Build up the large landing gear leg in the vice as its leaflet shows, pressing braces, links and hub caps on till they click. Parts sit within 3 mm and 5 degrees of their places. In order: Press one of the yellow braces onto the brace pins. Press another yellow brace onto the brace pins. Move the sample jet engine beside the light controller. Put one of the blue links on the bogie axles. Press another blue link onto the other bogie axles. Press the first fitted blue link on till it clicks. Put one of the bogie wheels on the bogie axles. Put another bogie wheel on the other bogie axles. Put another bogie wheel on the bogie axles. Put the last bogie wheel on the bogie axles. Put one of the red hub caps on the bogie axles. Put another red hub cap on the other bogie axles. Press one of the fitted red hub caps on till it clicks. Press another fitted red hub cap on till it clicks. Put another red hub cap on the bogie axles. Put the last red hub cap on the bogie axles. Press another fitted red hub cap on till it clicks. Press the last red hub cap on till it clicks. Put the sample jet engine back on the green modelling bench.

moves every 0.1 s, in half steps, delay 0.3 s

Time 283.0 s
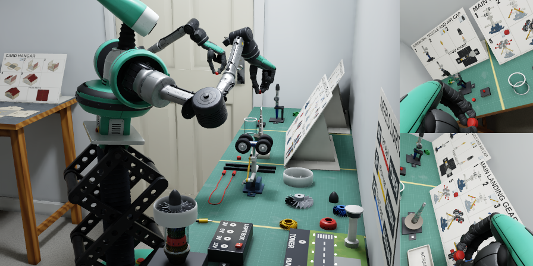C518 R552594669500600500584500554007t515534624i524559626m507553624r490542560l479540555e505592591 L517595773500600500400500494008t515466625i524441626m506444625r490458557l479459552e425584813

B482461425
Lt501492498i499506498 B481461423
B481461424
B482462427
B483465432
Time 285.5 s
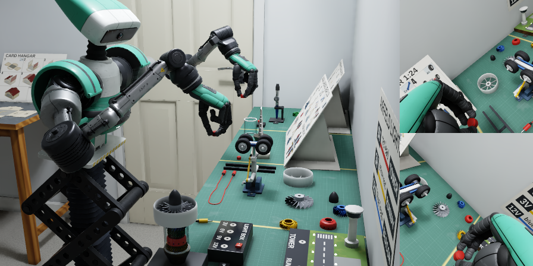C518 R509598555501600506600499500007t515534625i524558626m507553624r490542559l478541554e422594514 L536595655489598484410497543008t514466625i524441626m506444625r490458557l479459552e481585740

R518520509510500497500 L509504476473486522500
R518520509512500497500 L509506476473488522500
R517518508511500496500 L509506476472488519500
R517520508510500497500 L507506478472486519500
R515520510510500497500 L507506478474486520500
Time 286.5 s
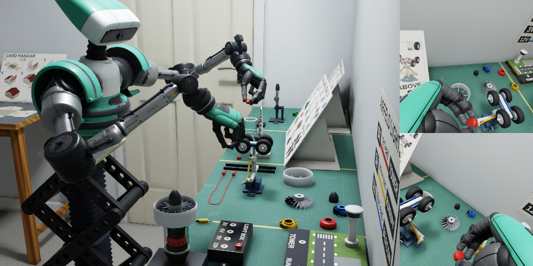C518 R519608561507596526600493499007t515534625i524559626m507553625r490542559l478541554e422601516 L539598640466569436406478525008t514466625i524441626m506444625r490458557l479459552e482593738

R518520509511500496500 L503546490473486522500
R515520510510500497500 L502562494474486520500
R517520508510500497500 L501572496474486520500
R518520509512500497500 L498574493474486520500
R518520509512502497500 L496568486474486520500
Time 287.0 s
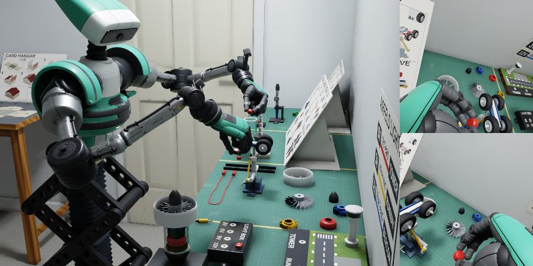C518 R524614564509593535600491499007t515534625i524559626m507553625r490542559l478541554e422605517 L540607636464544417409465521008t514466625i524442626m506444625r490458557l479459552e478599740

R517520508510502497500 L493550474474486520500
R517520508510500497500 L488532463474486520500
R518520509510500497500 L486518456474488520500
R515520510508500496500 L485508455476490517500
R509512505505500497500 L489502471487494510500
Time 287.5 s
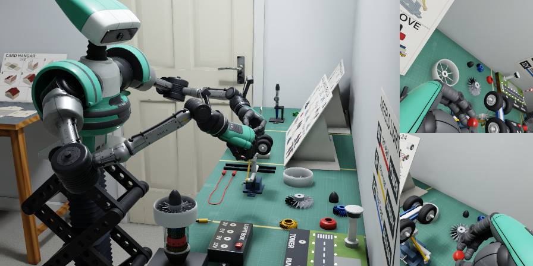C518 R529619567511589544599489497007t515534625i524559626m507553625r490542559l478541554e423609520 L539622631470515406414453520008t514466625i524442626m506444625r490458557l479459552e472608741

hold
R500498500 L500498500
hold
hold
hold
hold
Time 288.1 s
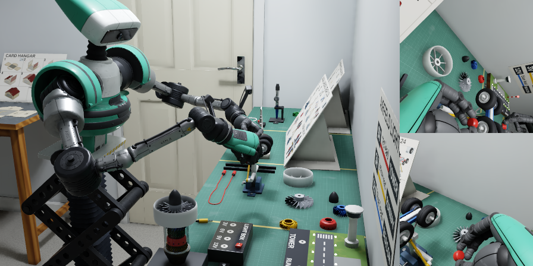C518 R531622568513587548599487497007t515534625i524559626m507553625r490542559l478541554e424612521 L537623623475500403418447521008t514466625i524442626m506444625r490458557l479459552e471613738

L500500497
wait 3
L496502492496500502500
L491504483493500502500
L490504477493500502500
L492502478
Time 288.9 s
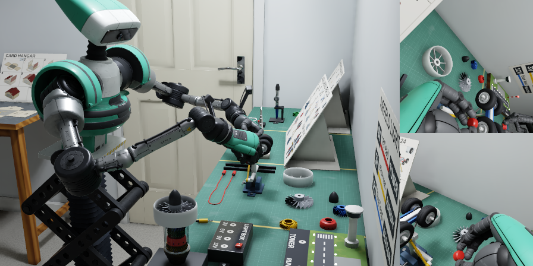C518 R531623568513587548599487497007t515534625i524559626m507553625r490542559l478541554e424612521 L537624623475500403418448521008t514466625i524442626m506444625r490458557l479459552e472613738

L496500486
hold
Rt501506498
hold
hold
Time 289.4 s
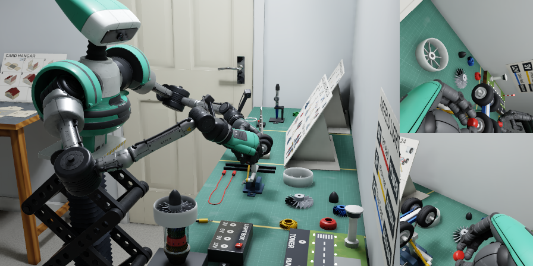C518 R531623568513587548599487497007t515534625i524559626m507553625r490542559l478541554e424612521 L535624618475496403418447523008t514466625i524442626m506444625r490458557l479459552e472616735

hold
L498500499498502499500
Rm500499499 L497500495
Rt501507498 L497500490
Rr499500499 L497498490
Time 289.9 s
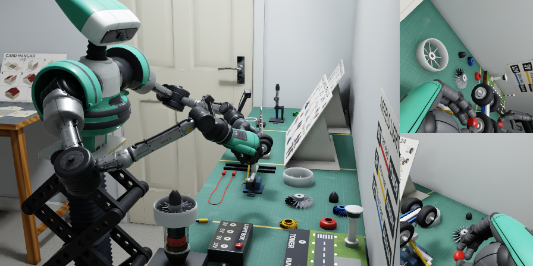C518 R531623568513587548599487497007t514534624i524558626m507553625r490542559l478541554e424612521 L535624618475496403418447523008t514466625i524442626m506444625r490458557l479459552e472616735

Ri499494498 L497498490
Ri499493498l500500499 L496500492
L496500492
Rt502507499 L497500490
Rr500501499
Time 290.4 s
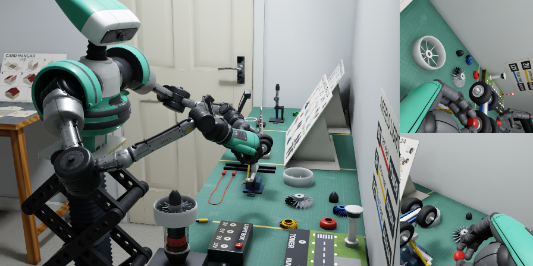C518 R531623568513587548599487497007t514534624i524558626m507552624r490542559l478541554e424612521 L535624616474495404418448524008t514466625i524442626m506444625r490458557l479459552e473617734

Rt503508498 L499498502
hold
hold
hold
hold
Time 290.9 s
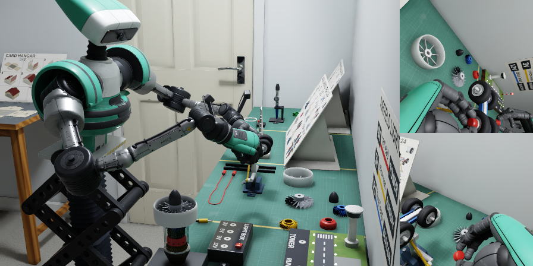C518 R531623568513587548599487497007t514534625i524558626m507552624r490543558l478541553e424612521 L535624615474495403418448524008t514466625i524442626m506444625r490458557l479459552e473617733

hold
Lt502494498i499505498m500501500
Lt501498500i500502500m500501500
Lt500501500i500499500m500499500
Lt500501500i500499500
Lt500502500i500498500m500498500
Lt500502500i500498500m500497500
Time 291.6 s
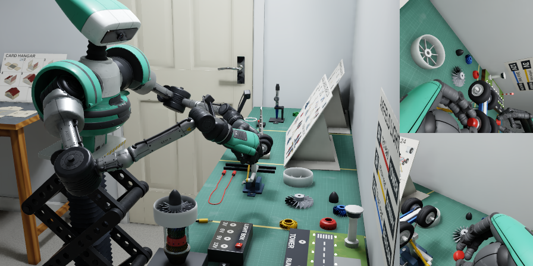C518 R531623568513587548599487497007t514534624i525558626m507552624r490543558l478541553e424612521 L534624615474495404418448524009t514466625i524441626m506444625r490458557l479459552e473617733

Lt500504500i499496500m500495500
L500500500t500503500r500500501
Lt500501500i500499500m500497500r500500503l500502502
Lr500500504l501502503
L502500501t501499499i500501499r500500504l500501505
L504500511r500500503
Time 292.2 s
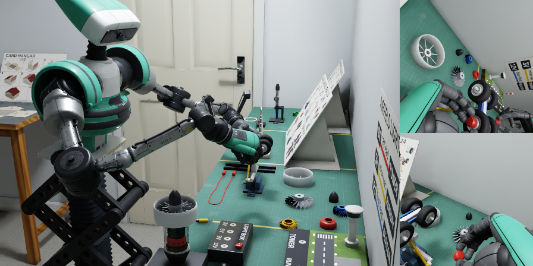C518 R531623568513587548599487497007t514534624i525558626m507552624r490543558l478541553e424612521 L534624615474495404418448524018t514471625i523436626m506439625r490458558l479459552e473617733

L508502519l500500503
L514506518r500500502
L518510509l501500502
L516512500r500501501
L512510494r500501501
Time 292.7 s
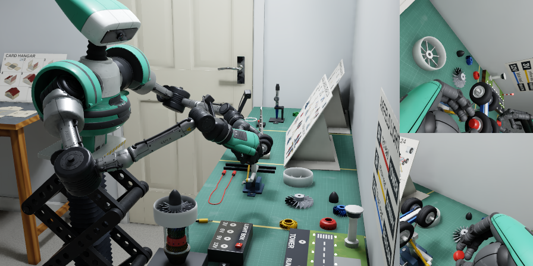C518 R531623568513587548599487497007t514534624i525558626m507552624r490543558l478541553e424612521 L535624617474495403418448524017t515470624i523437625m506438625r490458563l478461558e472617734

L507504491
L500502490r500501501
L496500489
L496498489
L494498485
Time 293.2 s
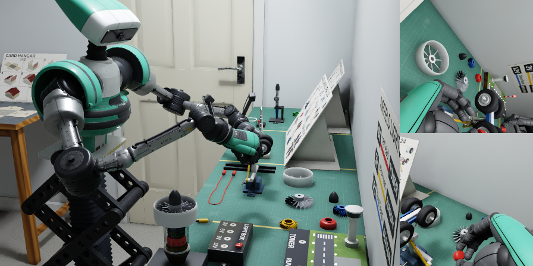C518 R531623568513587548599487497007t514534624i525558626m507552624r490543558l478541553e424612521 L539627617474495404418448525017t515470624i523437625m506437625r490459565l479461560e473619731

Rt504508498l501500499 L495500481t500499501
L494500482
hold
hold
hold
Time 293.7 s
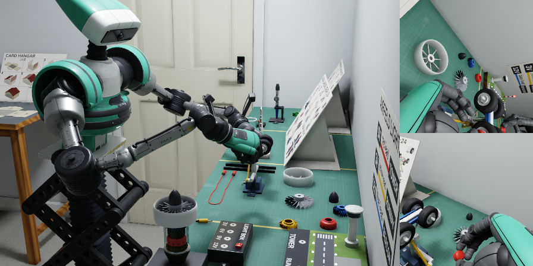C518 R532622569513587548599487497007t515534625i525558626m507552624r490543558l478541553e424612521 L539627616474495403418448524018t515470624i523437625m506437625r490460566l479461560e474619731

R497458495513504506500 L505498519507502495500
R494416495527510511500 L516496554510504490500
R491398498531512512500 L520492559516506482500
R492400504531512512500 L515492542520510475500
R492400504531512512500 L513490526522510472500
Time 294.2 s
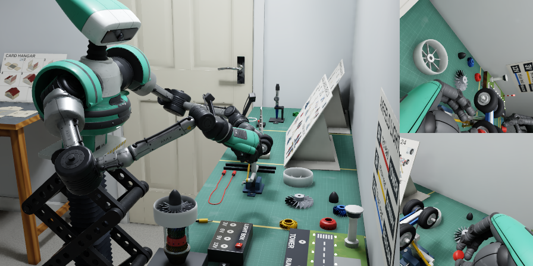C518 R531619568512585551599489495007t516534625i525558626m507552624r490543558l479541552e424612521 L539627617473496404418449525016t515469625i523437625m506437625r490460566l479461560e473619731

R492406501532512515500 L512490514522510472500
R492426501532510515500 L507490508522512472500
R492450501531510512500t501505499i498494498l500500501 L506492505525512471500
R492486501531512512500t501504499i498495498m500501500r500499501 L508490506525512471500
R492522501533512513500r500499502l500500502 L507490508522512472500
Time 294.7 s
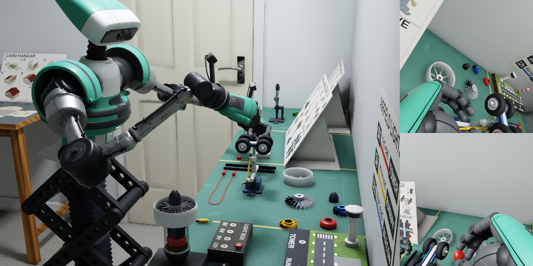C518 R529592569510568573598504483007t516534625i525558626m507552624r490543558l479541552e430606521 L543626628467520408410463524016t515469625i523437625m506437625r490460566l479461560e474614735

R490558503533512513500 L505492507522510472500
R490584503531512512500t501505499 L505490504522510472500
R488600503531512512500e441544504 L505488504522512472500
R489606504530512513500 L505490507522512472500e513480500
R489602507530512513500 L505492507522510472500e510482500
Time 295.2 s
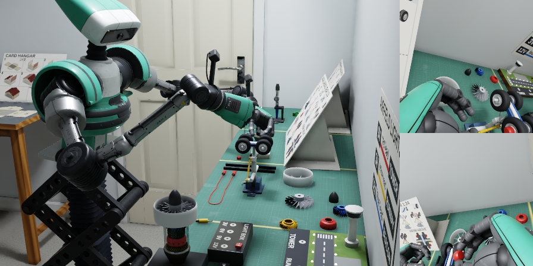C518 R527591570512545588595522476008t515533625i524559626m507553624r490542559l478541554e425610521 L545625630466548419406482528016t515469625i523437625m506437625r490460566l479461560e477610735

R492592514531512512500 L505492507522510472500e508482499
R498572529531512512500 L503492505524512473500
R505552542530512513500t501506498m500499500 L503492505524512473500
R510530551526510513500 L505494504522512472500
R510510551523508510500 L505494504521510473500
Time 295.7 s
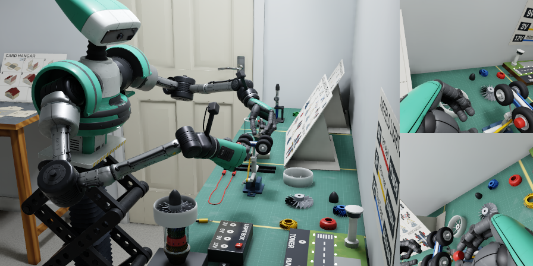C518 R524617573519520596588540475008t515533625i524559626m507553624r490542560l478541554e411622524 L547623632475571435407500536016t515469625i523437625m506437625r490460566l479461560e480605735

R507500533513504506500 L502496504512506484500
hold
L500500500501500498500
hold
Ri499494498
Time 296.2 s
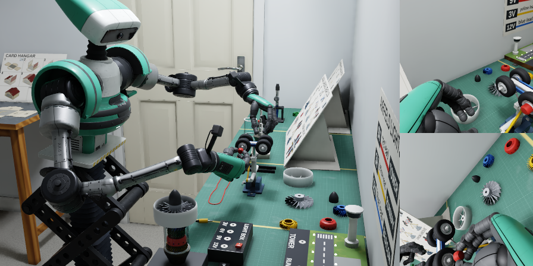C518 R527623584525500597582553479007t515533624i524559626m507552624r490542560l478541554e411629530 L549622634487586451412513546016t515469625i523437625m506437625r490460566l479461560e482602734

Rt501507498r500500499
R501498508497502500500l501500499
R502496517494504501500
R502498520
R504498518497502500500
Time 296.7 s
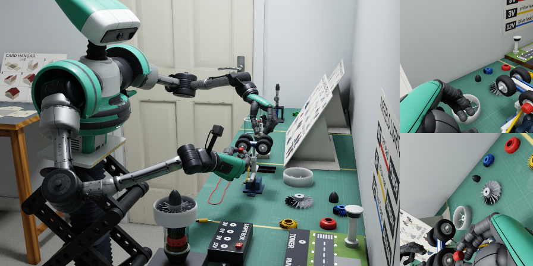C518 R527623584525500597582553479007t515534624i524559626m507552624r490542560l478541554e411629530 L549622634488587452412513546016t515469625i523437625m506437625r490460566l479461560e482602734

R503498512
hold
Rm499499499r500501499
hold
Rt502507498i499493498l500500499
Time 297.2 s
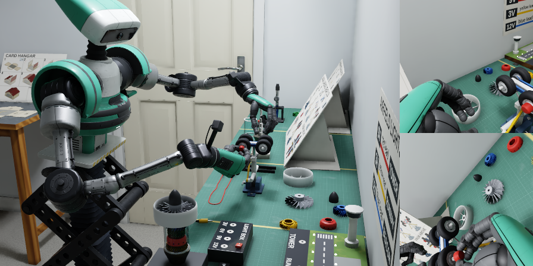C518 R528623588527503596581553475007t514534624i524559626m507552624r490542559l479541553e412629531 L549623634488587452412513546016t515469625i523437625m506437625r490460566l479461560e482602734

R500500503499498502500m500499500r500500499
R502500507
R503500510
R501500508
R501498508
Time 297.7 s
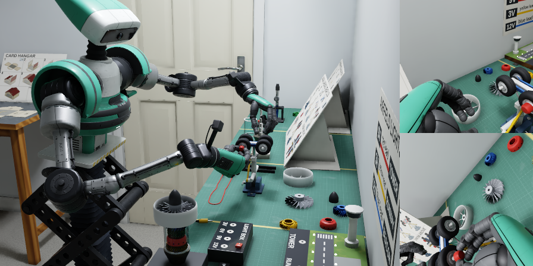C518 R528623588527504596581553475006t514534624i524559626m506552623r490542558l478541552e413629531 L549622634487587452412513546016t515469625i523437625m506437625r490460566l479461560e482602734

R501498508
R503498510
R501500508
R500500500
hold
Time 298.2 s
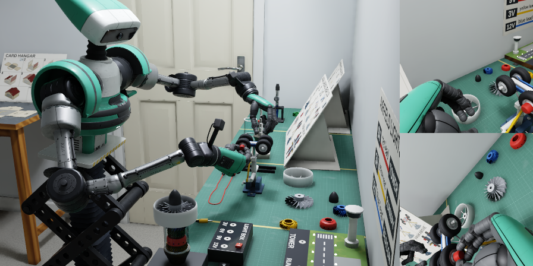C518 R528623591527504596581553475006t514534624i524558626m506551624r490542558l478541552e414629531 L549622634488587452412513546016t515469625i523437625m506437625r490460566l479461560e482602734

hold
hold
hold
hold
Rt503507499
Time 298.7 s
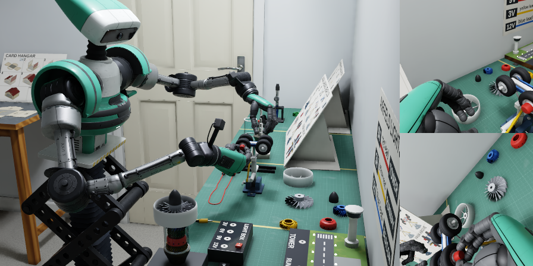C518 R528623591527504596581553475006t514534624i524558626m506551624r490542558l478541552e414629531 L549622634488587452412513546016t515469625i523437625m506437625r490460566l479461560e482602734

Rt501503499i499497499
Rt500500499i500501500
Rt500499500m500501500
Rt500499500i500502500m500502500
Rt500498500i500502500m500503500
Rt500497500i500503500m500504500
Ri500503500m500504500
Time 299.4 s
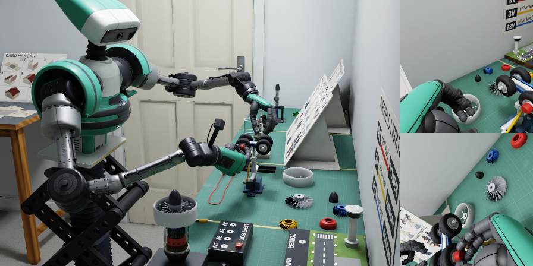C518 R528623591527504596581553475008t514532624i524560626m506551623r490542558l478541552e414629531 L549622634488587452412513546016t515469625i523437625m506437625r490460566l479461560e482602734

Rt501500500m500507501r500500503l500500502
Rm500506501r500500504l501498503
Ri500500499m500505501r500499503l501499505
R498500493r500500502l500500503
R495500483r500500502l500500503
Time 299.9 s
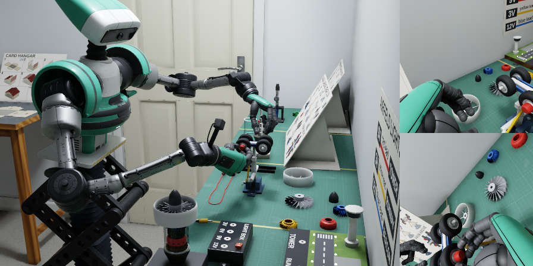C518 R528623591527504596581553475016t514530624i524563626m506558624r490542558l478541553e414629531 L549623634487587452412513546016t515469625i523437625m506437625r490460566l479461560e482602734

R499502479503500500500r500500502
R509506479r500500502l500500502
R514510486500500500500r500500502
R515510494
R510506503r500499501
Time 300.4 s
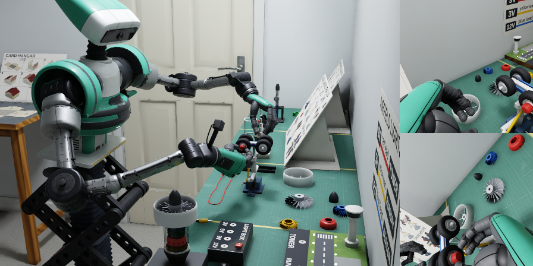C518 R528623588527503596581553476018t515531624i524563625m506562625r490542563l479539558e413629531 L549622634488587452412513546016t515469625i523437625m506437625r490460566l479461560e482602734

R507502508i500499500r500499501
R503498510
R503498512r500499501
R505500517
R504500521
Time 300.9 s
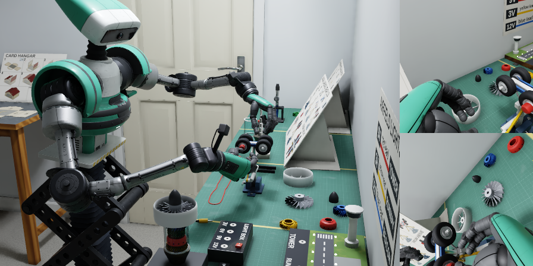C518 R531625587527503596581553476017t515531624i524563625m506562625r490541565l478540559e415630532 L549623634487587452412513546016t515469625i523437625m506437625r490460566l479461560e482602734

R504500521
Rt502501501
hold
hold
R500500516t503499501i500502501m500502501 L501500506
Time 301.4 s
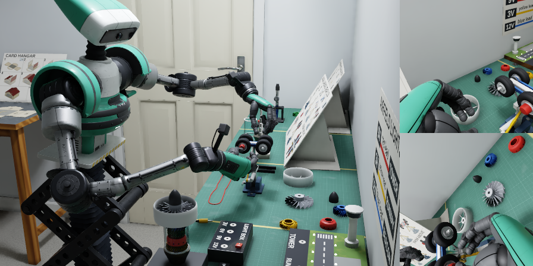C518 R532625587527503596581553476017t514530624i524562625m506562625r490540566l478540559e416630533 L548622633488587452412513546016t515469625i523437625m506437625r490460566l479461560e482602734

R491496483494498501500t503493501i500507501m500507501 L497492513503500500500t500506499i500495500m500494500
R481492447487496500500t503489500i500508500m500508500 L492484519508500499500t500509499i500492500m500491500
R477482436477494497500t500492500 L488478519511500496500t500508500
R477474449471488495500 L484476513511500496500
R479470466468486495500t498500499 L486478514510500497500
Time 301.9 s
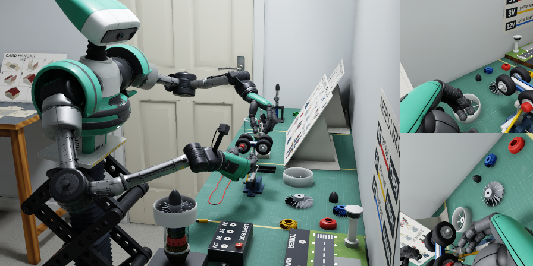C518 R531625585525505597582553476025t516527625i524567626m506567626r490540566l478540559e416629532 L548621636488588453412512546022t515471624i523434625m506434625r490460566l479461560e482602734

R481472475465486496500 L489480517511500499500
R483472479465484496500t499501500 L490480520511500499500
R484470482467484494500 L488478519510502497500
R482470484467486494500 L488478516510502497500
R482472484467486494500 L486478514511500496500
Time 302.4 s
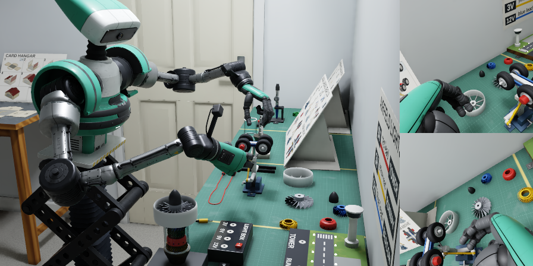C518 R524619573516532594586542472034t515522624i524571625m506571625r490540566l478540559e413620523 L545616640490592462413510547034t515478625i523429625m506429625r490460566l479461560e481598737

R482472484468484495500 L486480517512500497500
R481472485467484497500 L488480519511500499500
R483472486465486496500 L489478517510500497500
R481472485467486494500 L488480516510500497500
R481472485468484495500 L488478516511500499500
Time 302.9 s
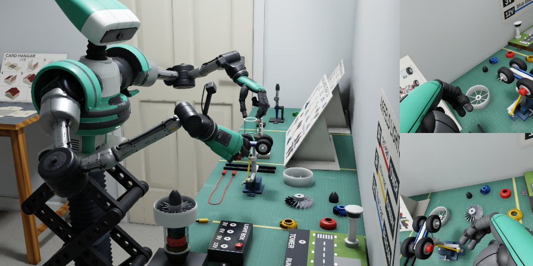C518 R519613568506558581592529473034t515523625i524571625m506571625r490540566l478540559e416612519 L542610645493596472413508549034t515478625i523429625m506429625r490460566l479461560e481594739

R481472485467484497500 L486478517511500499500
R483474486465486496500 L488480519511502496500
R483474486467486494500 L489480517511502496500
R481474488467486494500 L488480516510500497500
R480474487467486494500 L488478516511500499500
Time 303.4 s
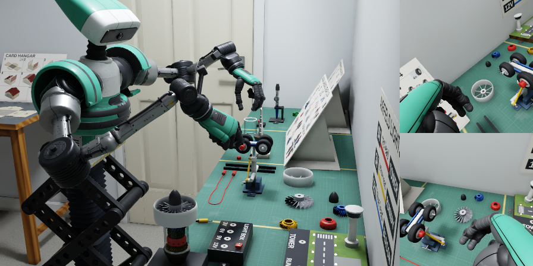C518 R514606563499581559596517478034t515523625i524571625m506571625r490540566l478540559e418604516 L538605650495598481413505549034t515478625i523429625m506429625r490460566l479461560e480591740

R480474487467484497500 L486480517511500499500
R483474486467484497500 L488480516510500497500
R481474488467486494500 L488480516510500497500
R481476488467486494500 L488480519511500499500
R480476487467486497500 L486480517512500497500
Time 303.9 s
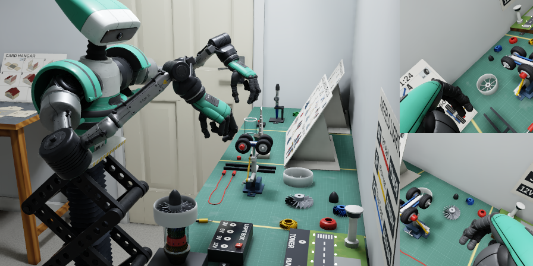C518 R509600558497595531599507488034t515523625i524571625m506571625r490540566l478540559e420598514 L535600655498600490413503550034t515478625i523429625m506429625r490460566l479461560e480588741

R481478488470486497500 L488480516510500497500
R488486493480490497500 L493486509506500499500
hold
hold
hold
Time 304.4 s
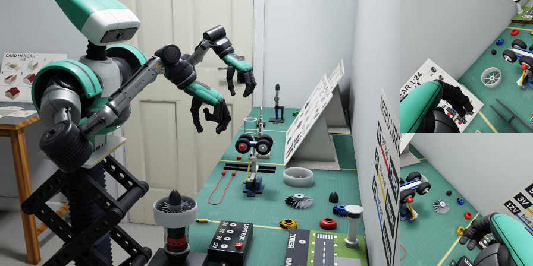C518 R504594554500600501600500500034t515523625i524571625m506571625r490540566l478540559e421593513 L532594660500600499413500550034t515478625i523429625m506429625r490460566l479461560e480585741

L500500500 B501502503
B503508514
B507518528
B510527542
B512534554
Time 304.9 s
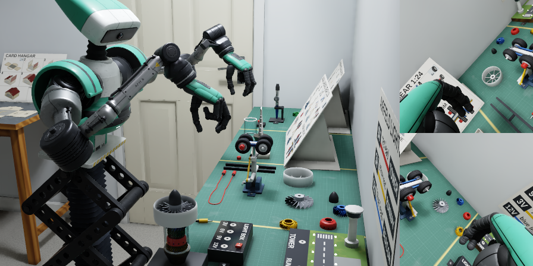C518 R505594555500600500600500501034t515523625i524571625m506571625r490540566l478540559e421593513 L532594661500600500413500549034t515478625i523429625m506429625r490460566l479461560e480585742

B513540563
B515544570
B515546573
B515546573
B515545570
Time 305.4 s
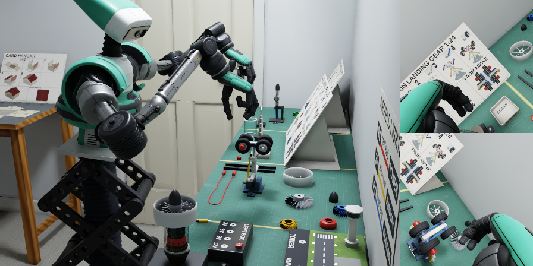C518 R529595591500600500598500520034t515523625i524571625m506571625r490540566l478540559e450593532 L536595701500600500405500532034t515478625i523429625m506429625r490460566l479461560e471585767

B514540563
B512534553
B509526542
B506517528
B503507512
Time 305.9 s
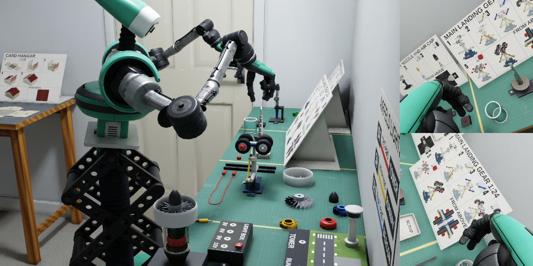C518 R549594646500600500590501544034t515523625i524571625m506571625r490540566l478540559e489593569 L528595754500600499400500507034t515478625i523429625m506429625r490460566l479461560e448585801

hold
hold
hold
hold
R499498504
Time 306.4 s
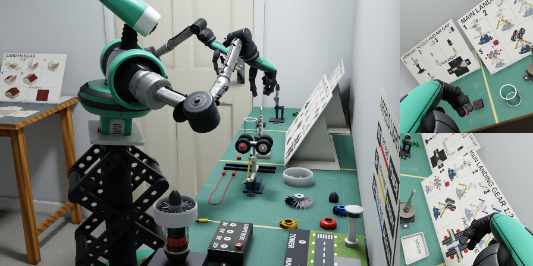C518 R551594660500600500587500550034t515523625i524571625m506571625r490540566l478540559e499593584 L523594766500600500400500500034t515478625i523429625m506429625r490460566l479461560e438585812

hold
hold
L520524516500486500500
L543550536500470500500
L552564544500464500500
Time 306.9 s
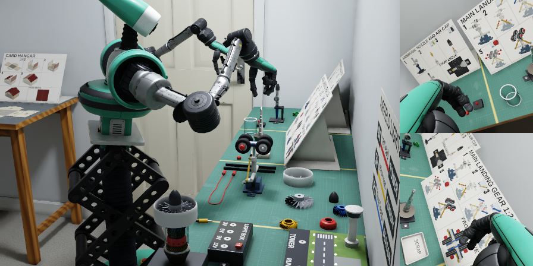C518 R551594661500600500587500550034t515523625i524571625m506571625r490540566l478540559e499593584 L523594767500600500400500500034t515478625i523429625m506429625r490460566l479461560e438585812

L552562544500464500500
L551562542500464500500
L552560541501464498500
L552560541501464498500
L551562542501464498500
